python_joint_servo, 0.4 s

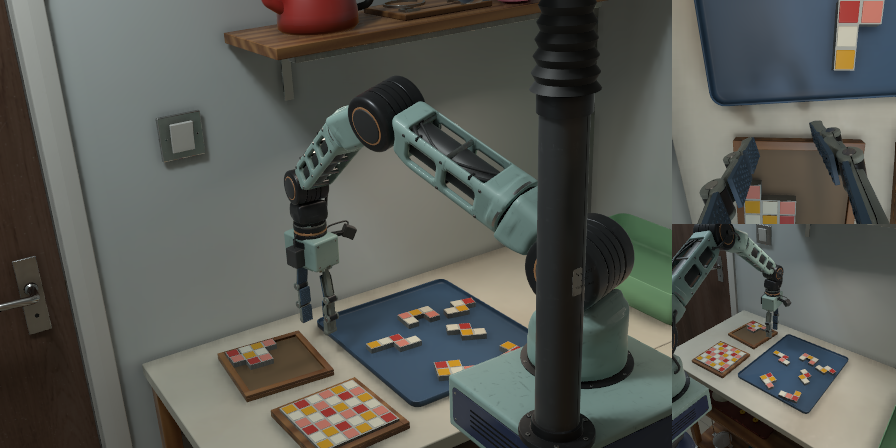R joints -17 60 -15 71 17 51 77, 642 93 70, 1 1 -100, -98 -20 -1, 61. Torso joints 413. Base. Camera -731 742 882, 82 -42 -38, -48 -87 -8
arm.servo_j([-0.299, 1.039, -0.262, 1.239, 0.296, 0.889, 1.343])
arm.gripper.move(0.061)
torso.move(0.413)
base.move(0.000, 0.000, 0.000)

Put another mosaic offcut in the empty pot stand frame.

arm.servo_j([-0.140, 0.897, -0.202, 1.530, 0.246, 0.736, 0.893])
